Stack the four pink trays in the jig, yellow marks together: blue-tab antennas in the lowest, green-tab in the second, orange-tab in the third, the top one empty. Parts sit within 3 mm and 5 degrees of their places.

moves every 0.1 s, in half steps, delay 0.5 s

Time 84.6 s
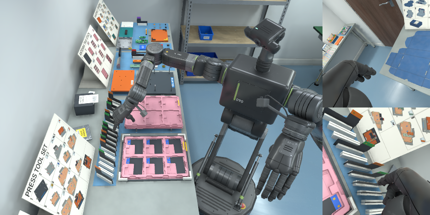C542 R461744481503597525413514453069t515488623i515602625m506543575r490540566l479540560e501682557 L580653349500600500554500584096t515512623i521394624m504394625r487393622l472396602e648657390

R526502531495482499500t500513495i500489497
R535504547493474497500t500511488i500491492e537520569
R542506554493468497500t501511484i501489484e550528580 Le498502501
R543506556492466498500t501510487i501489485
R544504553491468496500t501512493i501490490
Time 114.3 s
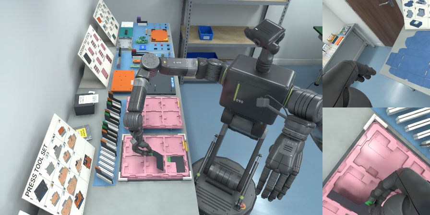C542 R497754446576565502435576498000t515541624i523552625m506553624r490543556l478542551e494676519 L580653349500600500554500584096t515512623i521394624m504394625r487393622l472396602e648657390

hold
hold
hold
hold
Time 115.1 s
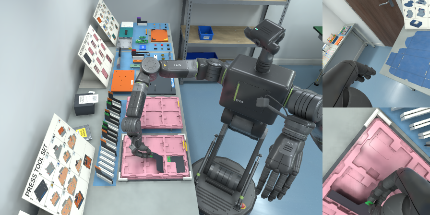C542 R497758446577564507436577500000t515541624i523552625m506553624r490543556l478542551e495678514 L579653349500600500554500584096t515512623i521394624m504394625r487393622l472396602e648657390

R497508499499486505500t500499500i500503500m500503500
R499512498499474517500t500498500i500503500m500503500
R501514497497468525500t500496500i500506500m500505500r500500503l500498503
R496512500493468527500t500496500r500499504l500499503e501486495
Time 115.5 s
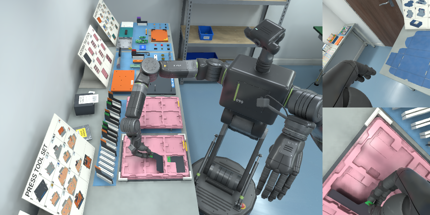C542 R497758446579561507439579500000t515540624i523553626m507553625r490543556l478542551e495678514 L580653349500600500554500584096t515512623i521394624m504394625r487393622l472396602e648657390

R472498500491476528500t501496500r500498507l501498506e500484504
R452480498491484528500l500500504e499492517
R463468501492488521500r500500503e497494523
R483458503490486515500r500500502l500500502e498486527
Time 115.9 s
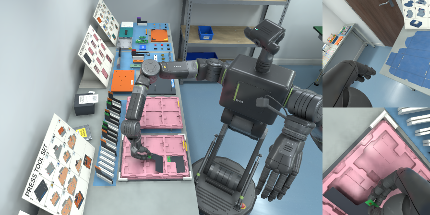C542 R495761446573566516434575491003t514538624i523556626m507556625r490543556l478542551e495679512 L579653349500600500554500584096t515512623i521394624m504394625r487393622l472396602e648657390

R486442511488480514500r500500502e498480543
R472430524485476518500
R449440547482472520500r500500502l501500501
R426460568480468521500r500499501
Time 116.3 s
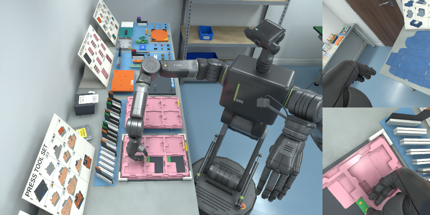C542 R488760446555581523423559475011t515534624i523560626m507560625r490541563l478540557e495677513 L580653349500600500554500584096t515512623i521394624m504394625r487393622l472396602e648657390

R411476581480468521500l500499501
R407480586480470521500l500499501
R408482588480470521500
R408482588480468521500
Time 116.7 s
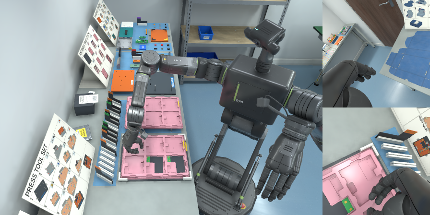C542 R481748449541589522422546458012t515534624i523560626m507560625r490541565l478540558e494673523 L580653349500600500554500584096t515512623i521394624m504394625r487393622l472396602e648657390

R410484587480468521500
R412488583482470520500
R429506568485476518500
R450528549489482513500
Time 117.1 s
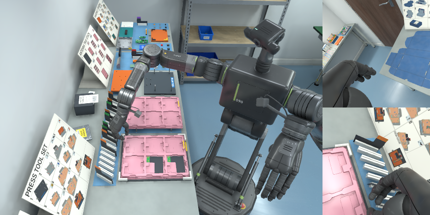C542 R461744466522596515429526435012t515534624i523560626m507560625r490540566l478539559e497677545 L579653349500600500554500584096t515512623i521394624m504394625r487393622l472396602e648657390

R474546527493490509500
R492550510
R501538502
R503522501
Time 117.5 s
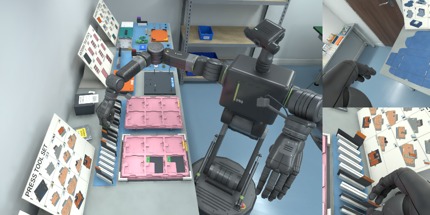C542 R441742484505600504443506418012t515534624i523560626m507560625r490540566l479539559e502682560 L580653349500600500554500584096t515512623i521394624m504394625r487393622l472396602e648657390

R504506500
Rm500501501
hold
hold
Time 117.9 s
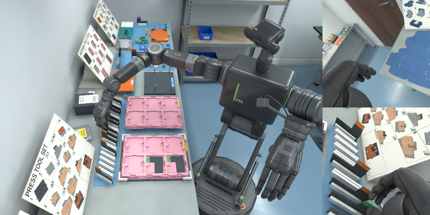C542 R435752489500600500448500414012t515534624i523560626m507560625r490540566l479539559e502683561 L579653349500600500554500584096t515512623i521394624m504394625r487393622l472396602e648657390

Rt500502501i500497500m500498501
Rt500504500i500494499m500496500
Ri500494500m500495500
Rt500506500i500495500m500495500
Ri500496500m500495500
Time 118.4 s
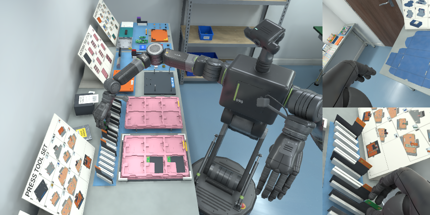C542 R435753489500600499448499415012t515534624i523560626m506560625r490540566l479539559e502684560 L580653349500600500554500584096t515512623i521394624m504394625r487393622l472396602e648657390

Rt500504500i500496500m500496500
Rt500501499i500499499m500499499
R503496501t500506497i499497498m500498498r500500499l500500499
Rt501511496i499496498m499496498r500500497l501500497
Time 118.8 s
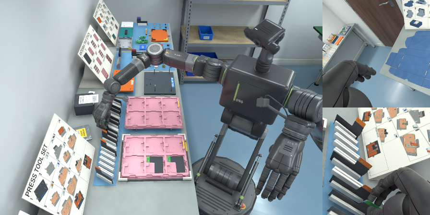C542 R435754489500600500448500415003t515537624i524555625m506555625r490540566l479539559e502684560 L580653349500600500554500584096t515512623i521394624m504394625r487393622l472396602e648657390

Rt501513495i499495498m499495497
Rr500500497
R503486501t501511496i499494498r500500497l501500497
R504474500
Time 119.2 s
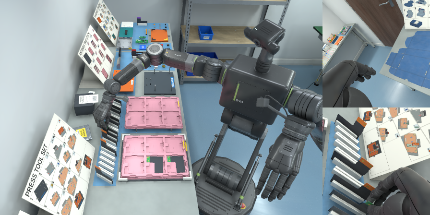C542 R435754489500600500448500415000t515539625i524552625m506553625r490540566l479539559e502684560 L580653349500600500554500584096t515512623i521394624m504394625r487393622l472396602e648657390

R511456496i498494498m500495498r500500497
R522444489r500500497l500500498
R538446475502506496500
R551462460505512490500
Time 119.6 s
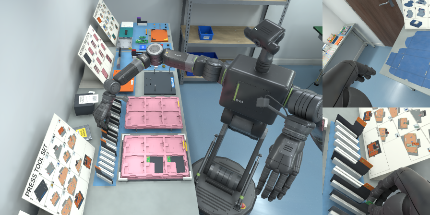C542 R435754489500600500448500415000t515541624i524552625m506552625r490540563l479539557e502684560 L579653349500600500554500584096t515512623i521394624m504394625r487393622l472396602e648657390

R554482447510522482500r499501498l500501499
R551498441513532476500
R546508437518540471500
R541512440518542468500r500501499l500501499
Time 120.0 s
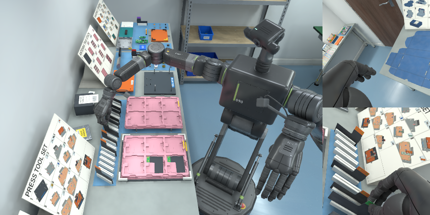C542 R438744487500600500448500415000t515541624i523552625m506552625r491540559l479539553e503683563 L580653349500600500554500584096t515512623i521394624m504394625r487393622l472396602e648657390

R541512440517544466500e473480416
R541512443518544468500e479480415
R541510443518544468500r500502499l500501499
R541512443518542468500
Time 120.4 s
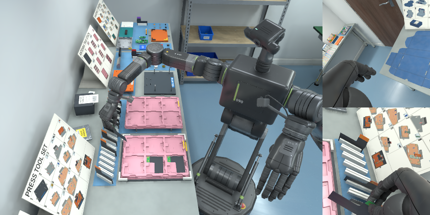C542 R449742476515599506434515427000t515541624i523552625m506552625r490540557l479540552e501682558 L580653349500600500554500584096t515512623i521394624m504394625r487393622l472396602e648657390

R541512443516542469500
R540514446518542471500
R537518452515534475500
R531522458510524482500
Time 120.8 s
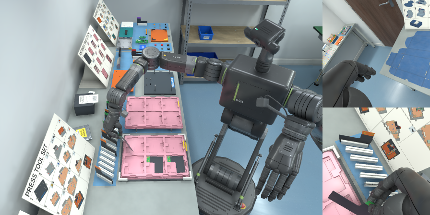C542 R459745463542590510421542455000t515541624i523552625m506552625r490541557l478541551e495678541 L579653349500600500554500584096t515512623i521394624m504394625r487393622l472396602e648657390

R523520472505514490500
R514514485501508495500
R507506496
R504500500500500500500
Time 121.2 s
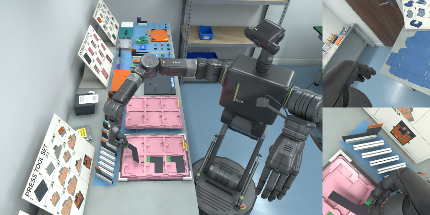C542 R468748451564577504424564487000t515541624i523552625m506552625r490543556l478542551e494678522 L579653349500600500554500584096t515512623i521394624m504394625r487393622l472396602e648657390

hold
hold
hold
hold
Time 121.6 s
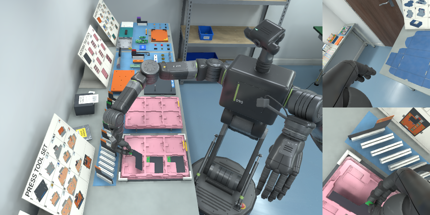C542 R472752445570572501428570497000t515541624i523552625m506552625r490543556l478542551e494681513 L579653349500600500554500584096t515512623i521394624m504394625r487393622l472396602e648657390

R502502499501500502500
R502506499
R502510499
R502512499e501500486
R503512501e500500488
R503506501
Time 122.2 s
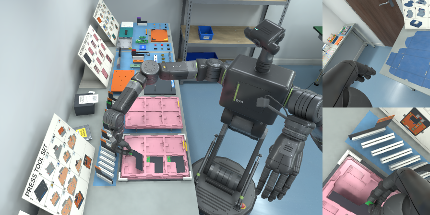C542 R472752445570572501428570497000t515541624i523552625m506552625r490543556l478542551e495681513 L580653349500600500554500584096t515512623i521394624m504394625r487393622l472396602e648657390

R504504502
hold
hold
hold
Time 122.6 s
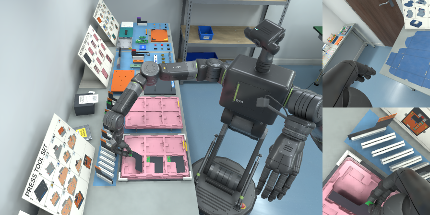C542 R472755445569572501428569497000t515541624i523552625m506552625r490543556l478542551e495682512 L579653349500600500554500584096t515512623i521394624m504394625r487393622l472396602e648657390

R500498500501498497500t500505499i499497499m500497499
R498500501501498495500t500501500i500499500m500499500
R498502501500500493500t500499500i500501500m500501500
R500502500500498496500t500499500i500502500m500502500
R499510498499486505500t500498500i500503500m500503500
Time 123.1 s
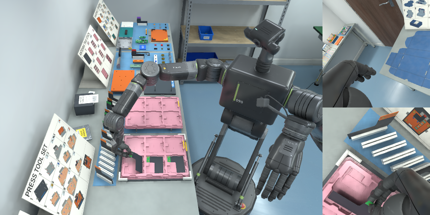C542 R472757445569572501428569497000t515541624i523552625m506552625r490543556l478542551e495682511 L580653349500600500554500584096t515512623i521394624m504394625r487393622l472396602e648657390

R496516498499474517500t500497500i500503500m500503500
R496518500497470525500t500495500i500506500m500505500r500500503l500499503
R493514500494470529500m500505500r500499504
R471500501492476530500r500498507l501498506
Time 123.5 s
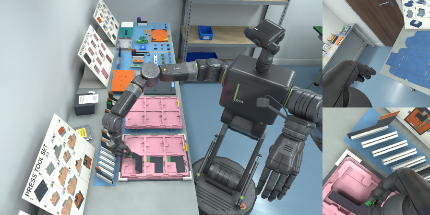C542 R471757445572570502430572497000t515539624i523553626m506553625r490543556l478542551e495683509 L580653349500600500554500584096t515512623i521394624m504394625r487393622l472396602e648657390

R452484501491482528500l500499504
R463472501492488521500r500500504l500500503
R487462501492488514500r500500502l500500502
R493446511491482512500r500500502
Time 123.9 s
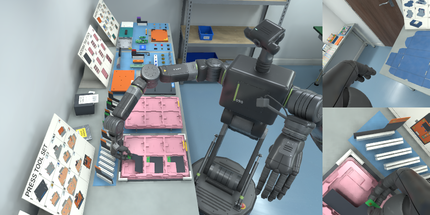C542 R470761445563576512425564485005t515536624i523556625m506557625r490543556l478542551e495684509 L579653349500600500554500584096t515512623i521394624m504394625r487393622l472396602e648657390

R486434527488474514500e496470556
R475442555487470517500r500500502l501500501e500480586
R465458582485468518500e502498601
R458472602485468518500e512510617
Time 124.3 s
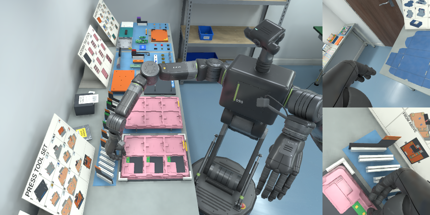C542 R461760445545588515418548470011t515534624i523560625m506560625r490541563l478540557e495682513 L579653349500600500554500584096t515512623i521394624m504394625r487393622l472396602e648657390

R454476607484468519500l500499501
R456482610485468518500
R455482611485468518500
R456484606485468518500
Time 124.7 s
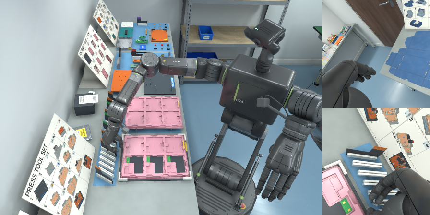C542 R457748451532593515420535452012t515534624i523560625m506560625r490541565l478540558e494677526 L580653349500600500554500584096t515512623i521394624m504394625r487393622l472396602e648656390

R458492602485470518500
R470512579490478515500
R480534552495486510500
R491546524498492504500
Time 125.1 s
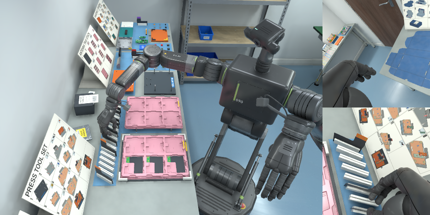C542 R446744474516598509431518430012t515534624i523560626m506560625r490541566l479539559e498680551 L579653349500600500554500584096t515512623i521394624m504394625r487393622l472396602e648657390

R498548508
R503534501
R503518501
hold
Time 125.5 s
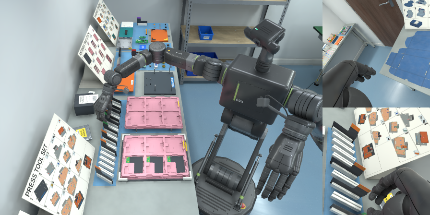C542 R437743494502600501445502416012t515534624i523560625m506560625r490541566l479539559e505684566 L580653349500600500554500584096t515512623i521394624m504394625r487393622l472396602e648657390

hold
hold
hold
Rt500504500i500495500m500495500
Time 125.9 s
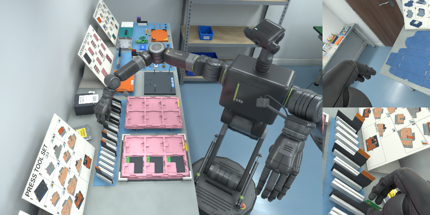C542 R435753497501600500448501414012t515534624i523560625m506560625r490541566l479539559e504684565 L579653349500600500554500584096t515512623i521394624m504394625r487393622l472396602e648657390

hold
Rt500504500i500494500m500495500
Rt500504500i500494500m500495500
Rt500504500i500495500m500495500
Rt500504500
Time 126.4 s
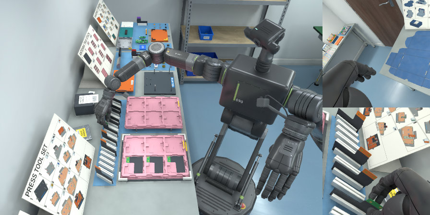C542 R435754497501600500448501415011t515534624i523560626m506560625r490541566l479539559e504684565 L580653349500600500554500584096t515512623i521394624m504394625r487393622l472396602e648657390

Rt500502499m500499499
Rt501507497i499496498m500498498r500500499l500500499
Rt501511495i499494497m500495497r500500497l501500497
Rt501513495i498493497
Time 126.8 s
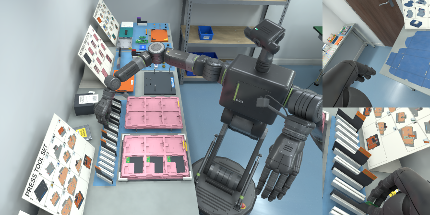C542 R435754497501600500448501415000t515539624i524553626m506554625r490541566l479539559e504684565 L580653349500600500554500584096t515512623i521394624m504394625r487393622l472396602e648657390

R503492501t501512496r500500497
R503482501r500500497l501501497
R508464498
R518448491r500500497
R539442484502502499500r499500497l500500498
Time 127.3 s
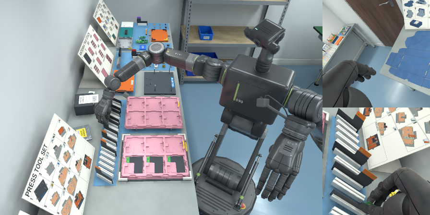C542 R435754497501600500448501415000t515540624i524552626m506552625r490541565l479539558e504684565 L579653349500600500554500584096t515512623i521394624m504394625r487393622l472396602e648657390

R565452473503508493500
R588474468507518484500m499495497r500501497l500500498
R604494468513528476500e506504506
R612508473518536468500e500504496
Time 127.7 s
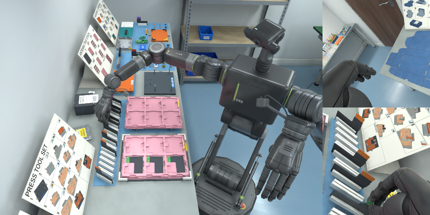C542 R435751497500600500448500414000t515540624i523552626m507552625r491541561l480540555e505684566 L579653349500600500554500584096t515512623i521394624m504394625r487393622l472396602e648657390

R614512476519540465500r499501499l500501499
R617512477521542464500
R619514477521544464500
R617514477521542464500r500501499l500501499
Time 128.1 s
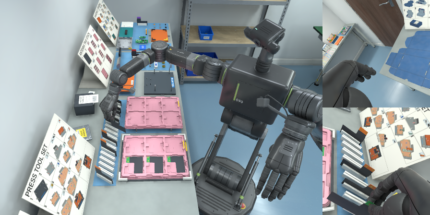C542 R448742492506600503443506418000t515541624i523552626m507552625r490541559l479540553e508684570 L580653349500600500554500584096t515512623i521394624m504394625r487393622l472396602e648657390

R618516478520542463500
R618516478520542463500
R619516480520542463500e478494464
R610520481519538465500e481492465
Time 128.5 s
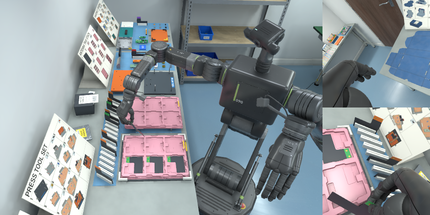C542 R473744486531594511426531440000t515541624i523552626m506552625r490542557l479541551e507684569 L579653349500600500554500584096t515512623i521394624m504394625r487393622l472396602e648657390

R594524486516532472500e483496468
R571524490510522482500e488498477
R541518494504510491500
R520512498
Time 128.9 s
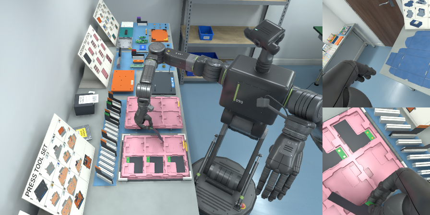C542 R499747482558581509424558470000t515541624i523552626m506552625r490543556l478542551e503684563 L580653349500600500554500584096t515512623i521394624m504394625r487393622l472396602e647657390

hold
R504498500500502500500
hold
R502496499500500500500
